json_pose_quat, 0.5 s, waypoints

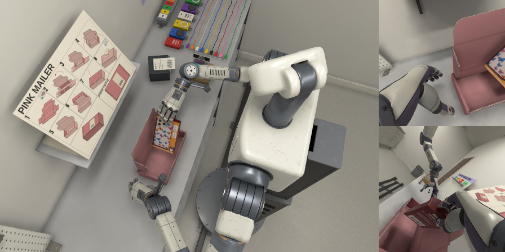R 413 -83 996, 22 49 -84, -4 87 50, 14, tips 15 32 124, 21 61 125, 4 61 125, -13 59 122, -27 58 109. L 417 189 887, 1 -44 -90, -100 -5 2, 87, tips 15 4 124, 21 -98 125, 4 -98 125, -13 -98 121, -28 -98 106. Base. Camera 164 412 2122, 13 -40 -91, -94 -33 1
{"right": {"position": [0.413, -0.083, 0.996], "rotation": [0.110, 0.008, 0.960, 0.257], "gripper": 0.014, "thumb": [0.015, 0.032, 0.124], "index": [0.021, 0.061, 0.125], "middle": [0.004, 0.061, 0.125], "ring": [-0.013, 0.059, 0.122], "little": [-0.027, 0.058, 0.109]}, "left": {"position": [0.417, 0.189, 0.887], "rotation": [0.159, 0.708, -0.670, 0.157], "gripper": 0.087, "thumb": [0.015, 0.004, 0.124], "index": [0.021, -0.098, 0.125], "middle": [0.004, -0.098, 0.125], "ring": [-0.013, -0.098, 0.121], "little": [-0.028, -0.098, 0.106]}, "base": [0.000, 0.000, 0.000]}

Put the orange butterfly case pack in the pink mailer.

{"right": {"position": [0.420, -0.031, 0.988], "rotation": [0.113, 0.009, 0.957, 0.266], "gripper": 0.000, "thumb": [0.014, 0.041, 0.121], "index": [0.021, 0.056, 0.123], "middle": [0.004, 0.059, 0.125], "ring": [-0.012, 0.057, 0.121]}, "left": {"position": [0.416, 0.189, 0.887], "rotation": [0.161, 0.708, -0.669, 0.157], "little": [-0.028, -0.099, 0.106]}, "base": [0.000, 0.001, 0.000]}
